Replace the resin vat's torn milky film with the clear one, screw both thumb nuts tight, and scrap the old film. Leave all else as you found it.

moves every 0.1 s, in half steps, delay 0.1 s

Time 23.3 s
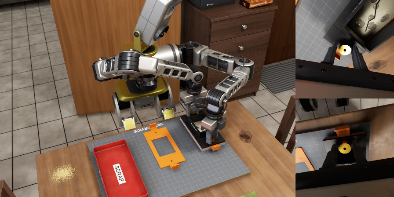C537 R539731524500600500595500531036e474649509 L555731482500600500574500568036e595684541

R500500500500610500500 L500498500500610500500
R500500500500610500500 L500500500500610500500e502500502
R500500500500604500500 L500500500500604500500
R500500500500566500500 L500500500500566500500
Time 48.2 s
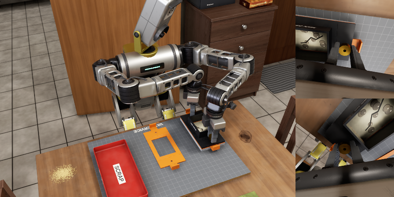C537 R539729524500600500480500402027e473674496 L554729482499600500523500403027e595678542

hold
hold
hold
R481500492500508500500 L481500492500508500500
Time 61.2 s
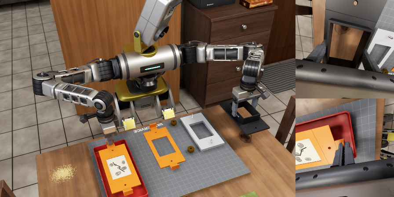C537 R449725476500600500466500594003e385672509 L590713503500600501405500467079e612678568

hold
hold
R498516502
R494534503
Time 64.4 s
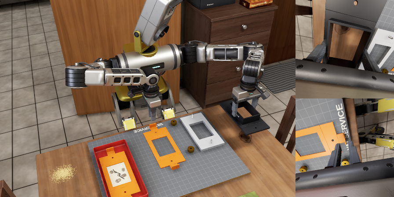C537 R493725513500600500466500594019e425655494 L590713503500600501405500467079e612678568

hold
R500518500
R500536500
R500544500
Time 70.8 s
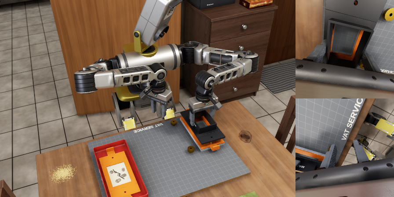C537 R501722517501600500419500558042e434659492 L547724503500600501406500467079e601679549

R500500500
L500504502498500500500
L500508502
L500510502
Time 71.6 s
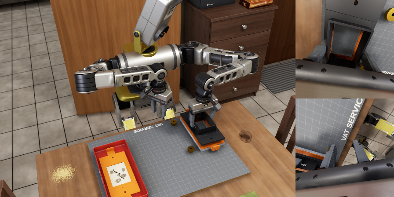C537 R501722517500600500419500559042e434659492 L547727503500600500406500467079e602680549

L500518502
L500512502
hold
hold
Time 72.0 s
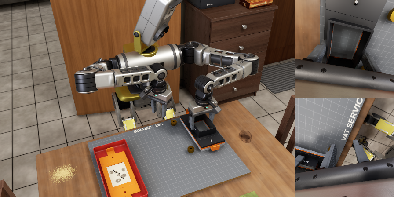C537 R501722517500600500419500559042e434659492 L547730503500600500406500467079e602682549

R500500500500464500500 L500502502500500500515
R500500500500428500500 L500498502
R500500500500412500500e501520492 L500478500
R500500500500412500500 L498456498500498500496
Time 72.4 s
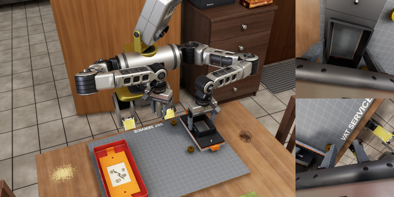C537 R501722517500600500407500536042e434661491 L547730504500600500406500467094e602682549

R500500500500412500500 L495448491500492500500
R500500500500412500500 L492454483500484500493
R500500500500412500500e503516494 L488474473500474500500
R500500500500418500500 L485492468500468500493
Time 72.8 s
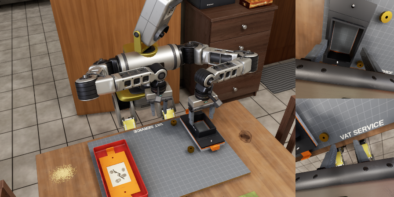C537 R501722517500600500404500472042e435666489 L546721502500600500408500461084e600678548

R506500499500446500500 L483502466500466500500
R512502499500474500500 L483506466500466500494
R518500500500488500500 L483506466500464500500
R520500500500490500500 L483506464500464500493e476492480
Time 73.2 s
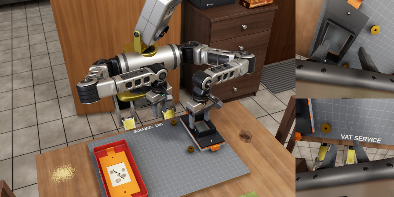C537 R502723517500600500424500435042e436668488 L542720495500600500420500440071e595677542

R524502500500486500500 L483504464500466500500
R528502499500484500500 L483504466498466500494
R530500499500484500500 L483504466498466502500
R530500497500484500500 L483506466500464502493
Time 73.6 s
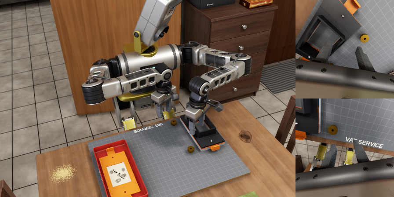C537 R507723517500600500431500428042e441669488 L539721487500600500438500421058e589675537

R528502497500484500500 L483506464500464500500
R526502498500486500500 L483506464500466500494
R522500500500488500500 L485504466500468500500
R520500500500488500500 L487504471500468500497
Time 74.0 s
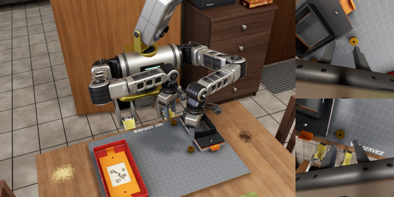C537 R513723517500600500439500420042e447670488 L535722480500600500461500408045e583676533

R516500497500492498500 L488502477498474500500
R512500499500494498500 L492502483498482500500
L495500489
L496500496500498500500
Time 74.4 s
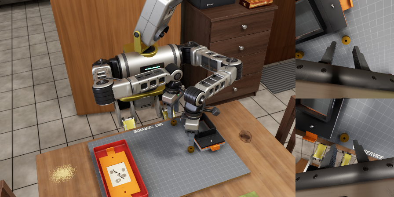C537 R517723516500600500445500417042e450670489 L533723475500600500480500402042e578676530

L500500500
hold
R500504500 L500504500
R500520500 L498520500
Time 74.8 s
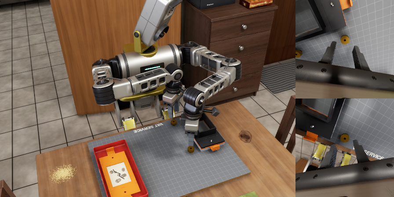C537 R517723516500600500445500416042e450670489 L532723474500600500481500402042e578676530

R500540500 L498540500
R498550500e502518496 L500550500e504518498
R498552500 L500552500e502516498
R500546500 L500546500
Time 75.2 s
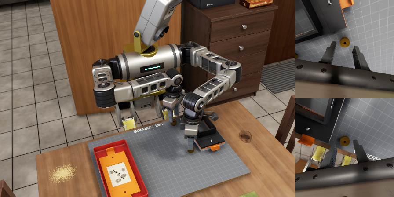C537 R517730516500600500445500416042e451673488 L532730474500600500481500402042e578679529

R500538500 L500540500
R500522500 L500520500
hold
L500500500
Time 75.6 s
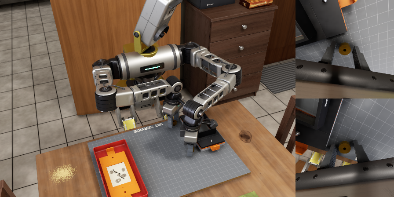C537 R517738516500600500445501416042e451677487 L532738474500600500480500402042e579683529

R500500500500500500460 L500500500500500500460
R500500500500500500460 L500500500500500500460
R500500500500500500460 L500500500500500500473
hold
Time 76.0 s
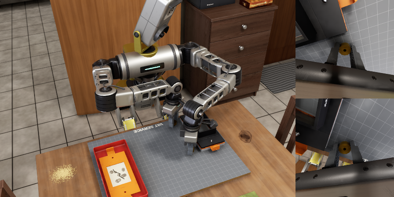C537 R517738516500600500445501416027e451677487 L532738474500600500480500402026e579683529

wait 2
R500472500 L500474500
R502444500 L502444500
R512424505500496500500 L510422503500496500500
R525424510500490502500 L523422508500490500500
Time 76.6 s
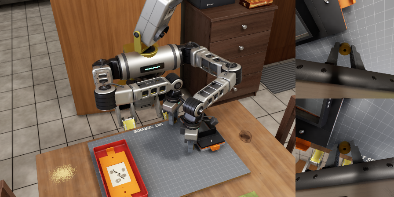C537 R517732516501600500445501416027e451674488 L532732474500600500480500402026e579680529

R545446518500478502500 L545446518500478500500
R560476524500468500500 L562476524500468500500
R570494525500462500500 L572494527500464500500e553490539
R570498525500464500500 L570498527502464500500
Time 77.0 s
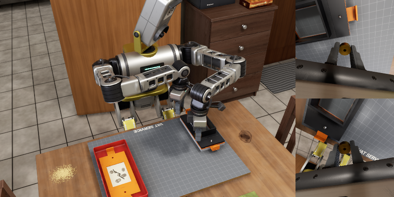C537 R526721520500600500458500409027e460669491 L541721477500600500495500400026e585675534

R558500523500472498500 L558498521500470500500
R543502516498480498500 L541500516500480500500
R521500508498488498500 L521500508500490500500
hold
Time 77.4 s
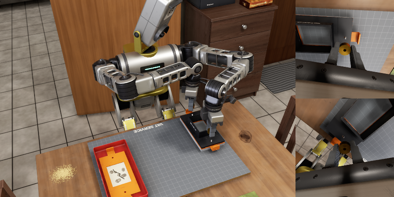C537 R538721524500600500479500402027e472670496 L553721482499600500517500401026e594675541

hold
hold
R500520498 L498520498
R500538496e498512496 L498536498
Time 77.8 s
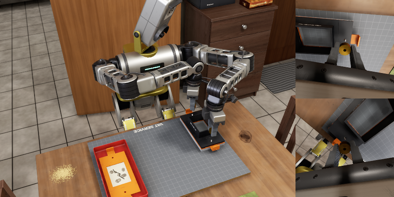C537 R539721525500600500481500402027e473670497 L554721482499600500518500402026e594675542

R498540496 L500540498
R498530498 L500530498
R500520500 L500520498
R500514500 L500514500
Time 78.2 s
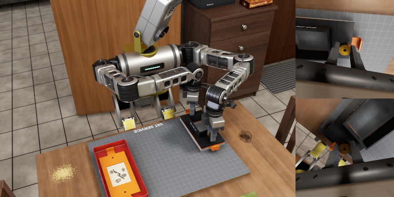C537 R539728524500600500481500402027e472673496 L554728482499600500518500402026e595678542

R500510500 L500510500
R500508500 L500508500
R500504500
L500502500
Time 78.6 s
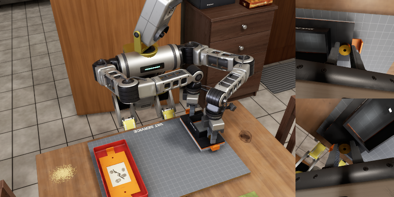C537 R539731524500600500481500402027e473675496 L554730482500600500518500402026e595679541

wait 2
R500504500500546500500 L500502500500544500500
R500504500500590500500 L500502500500590500500e500500500
R500504500500610500500 L500502500500608500500
R500504500500612500500 L500502500500610500500
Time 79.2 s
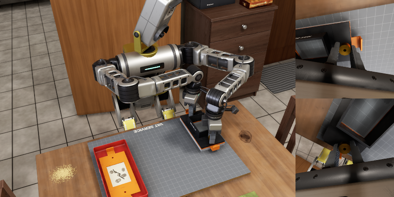C537 R539731524500600500451500413027e473673496 L554730482500600500487500401026e595680541

R500504500500612500500 L500502500500610500500
R500504500500612500500 L500502500500612500500e498502498
R500504498500612500500e499478506 L498502500500612500500
R500504498500612500500 L498502500500610500500
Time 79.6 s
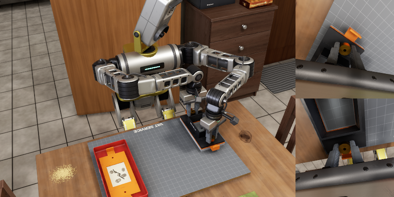C537 R539731524500600500403500475027e473671497 L554731482500600500419500441026e595681541

R500504498500612500500 L498502498500610500500
R498502498500612500500 L498502498500610500500
R498502500500612500500 L498502498500610500500
R498502500500610500500 L498502500500612500500e500502500
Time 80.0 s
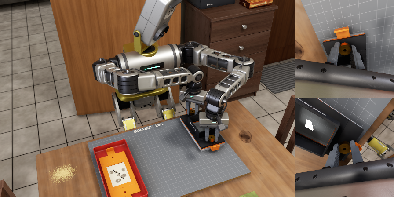C537 R539731524500600500416500554027e473666498 L554731482500600500402500518026e595682541

R498502500500610500500e501472512 L498502500500612500500
R498502500500612500500 L498502500500610500500
R498502500500612500500 L498502500500610500500
R498502500500610500500 L496502500500610500500
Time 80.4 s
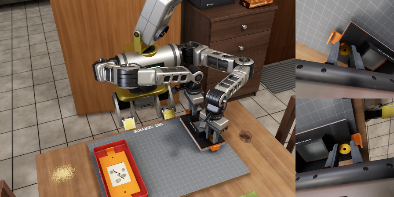C537 R539731524500600500481500598027e473661500 L554731482500600500446500584026e595682541

R498502500500610500500 L496502500500610500500e500502500
R498502500500612500500 L496502500500612500500
R498502500500612500500e504468524 L496502500500612500500
R498502500500610500500 L496502500500612500500e500504500
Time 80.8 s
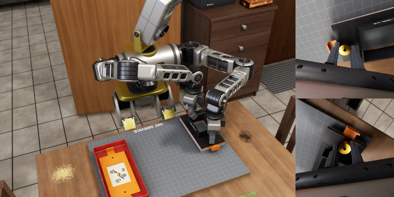C537 R539731524500600500559500581027e473655503 L554731482501600500524500597026e595683541

R498502500500610500500 L496502500500610500500
R498502500500610500500 L496502500500610500500
R498502500500610500500 L498502502500612500500e502500502
R500502502500610500500 L498502502500612500500
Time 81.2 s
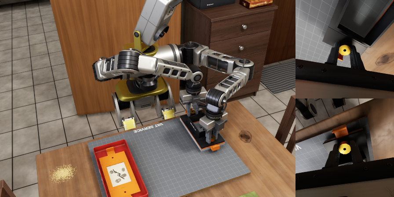C537 R539731524500600500599500513027e474649509 L554731482501600499587500550026e595684541

R500502502500610500500 L498502502502610500500
R500502500500602500500 L498502502502602500500
R500502500500564500500 L498502502500566500500
R500502500500524500500 L498502502500526500500
